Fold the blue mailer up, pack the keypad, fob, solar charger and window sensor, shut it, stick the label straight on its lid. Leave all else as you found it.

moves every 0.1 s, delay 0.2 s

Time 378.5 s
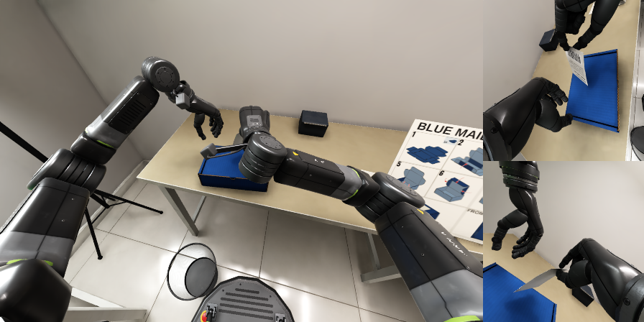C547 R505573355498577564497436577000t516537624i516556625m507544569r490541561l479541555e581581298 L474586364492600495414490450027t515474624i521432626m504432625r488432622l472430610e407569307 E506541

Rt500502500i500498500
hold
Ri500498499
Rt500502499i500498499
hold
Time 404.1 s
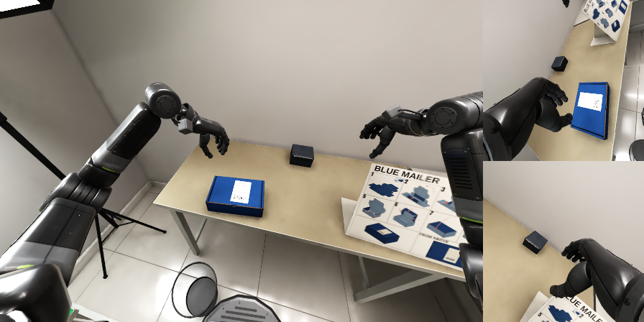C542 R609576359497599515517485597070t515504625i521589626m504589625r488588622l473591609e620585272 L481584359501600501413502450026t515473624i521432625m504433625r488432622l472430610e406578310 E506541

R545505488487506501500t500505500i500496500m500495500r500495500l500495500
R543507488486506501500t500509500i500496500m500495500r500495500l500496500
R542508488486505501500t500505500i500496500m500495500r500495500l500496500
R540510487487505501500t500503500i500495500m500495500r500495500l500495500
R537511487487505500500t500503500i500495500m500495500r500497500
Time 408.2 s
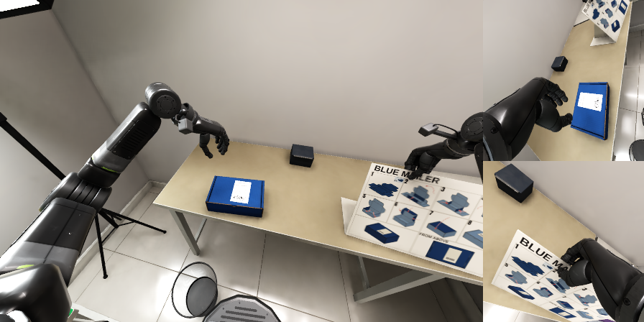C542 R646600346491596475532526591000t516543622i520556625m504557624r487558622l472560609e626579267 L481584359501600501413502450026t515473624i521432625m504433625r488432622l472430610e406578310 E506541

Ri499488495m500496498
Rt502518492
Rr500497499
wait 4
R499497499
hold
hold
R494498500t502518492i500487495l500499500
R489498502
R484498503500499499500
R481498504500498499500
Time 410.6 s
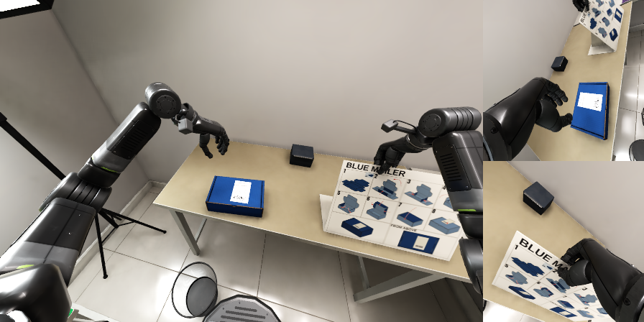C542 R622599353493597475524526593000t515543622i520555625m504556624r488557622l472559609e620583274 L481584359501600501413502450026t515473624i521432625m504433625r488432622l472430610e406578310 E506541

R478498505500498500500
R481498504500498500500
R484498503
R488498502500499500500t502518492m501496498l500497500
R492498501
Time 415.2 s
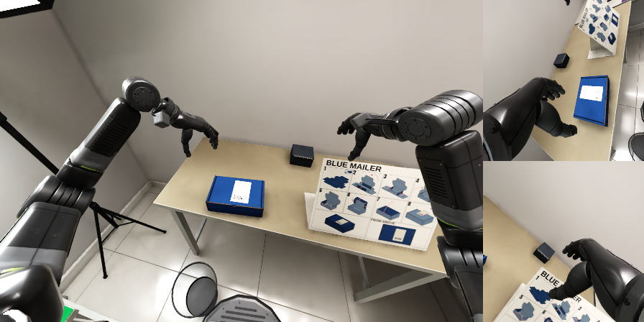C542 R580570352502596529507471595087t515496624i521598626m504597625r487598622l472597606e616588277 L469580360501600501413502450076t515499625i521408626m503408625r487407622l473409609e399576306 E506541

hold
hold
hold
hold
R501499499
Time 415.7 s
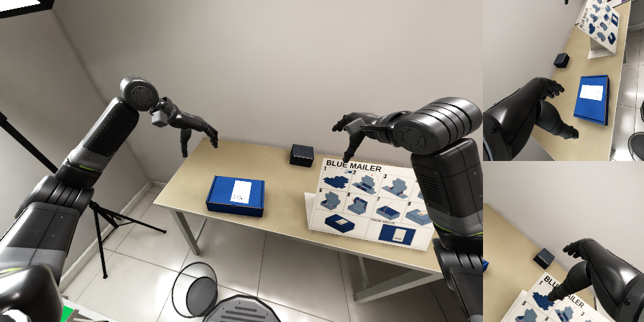C542 R577569352502594534505466594095t515492624i521602626m504602625r487602622l472601604e615589277 L468580360501600501413502450088t514505625i521402625m503402625r487401622l472402606e399576306 E506541

hold
hold
hold
hold
R500499499
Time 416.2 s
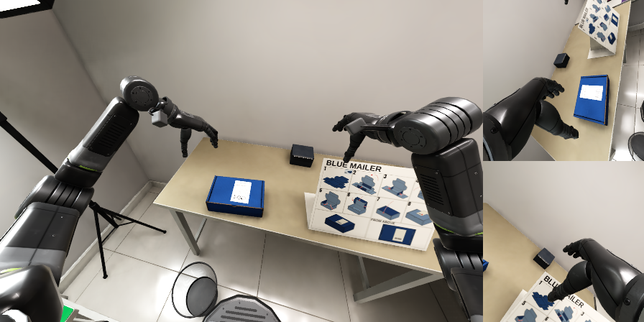C542 R577569352502594534505466594095t515492624i521602626m504602625r487602622l472601604e615589276 L468580360501600501413502450088t514505625i521402625m503402625r487401622l472402606e399576306 E506541

hold
hold
hold
hold
hold
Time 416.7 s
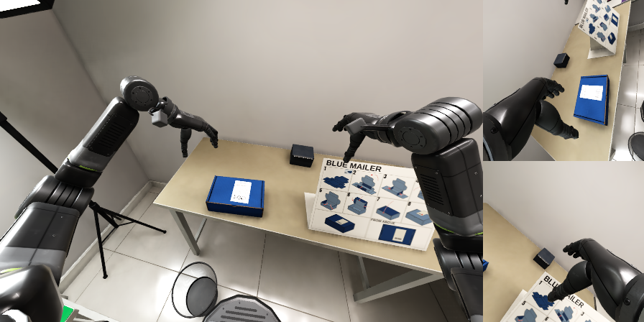C542 R577569352502594534505466594095t515492624i521602626m504602625r487602622l472601604e615589276 L468580360501600501413502450088t514505625i521402625m503402625r487401622l472402606e399576306 E506541

done
